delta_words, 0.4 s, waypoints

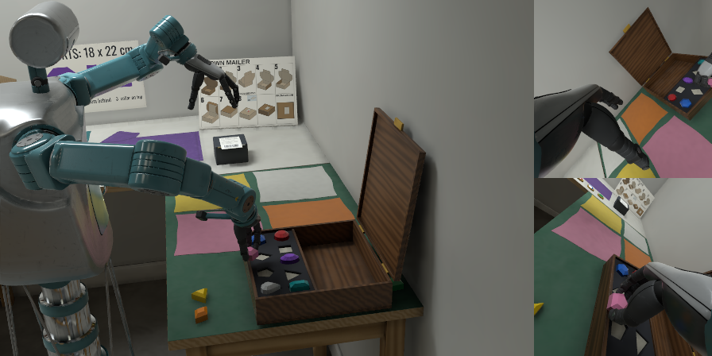R -82 790 1336, 0 100 0, 27 0 96, 29, tips 15 24 124, 22 67 126, 4 69 125. L -169 504 1626, 0 100 0, -100 0 0, 96, tips 15 12 123, 21 -106 124, 4 -106 125. Base. Camera 899, -2 41 91, 100 5 0

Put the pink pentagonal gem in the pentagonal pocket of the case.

R right 26 down 12 near 20 tipaway 1 ccw 6 close 14t501512498i499490498m499498499 L right 0 B500500500
